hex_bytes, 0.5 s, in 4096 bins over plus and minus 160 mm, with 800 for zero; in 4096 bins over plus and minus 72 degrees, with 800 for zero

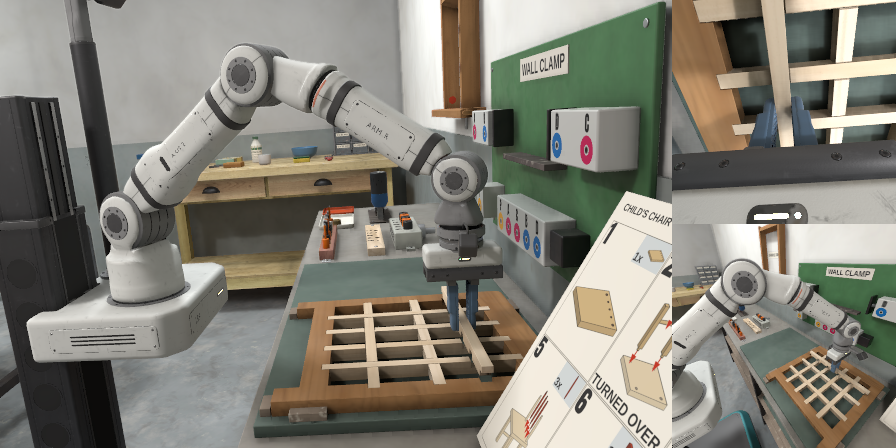R 172 327 759, 0 100 0, -100 0 3, 14. Camera 383, -2 21 98, 100 8 0

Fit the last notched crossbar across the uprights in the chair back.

8047FA8F981E80B802FFF
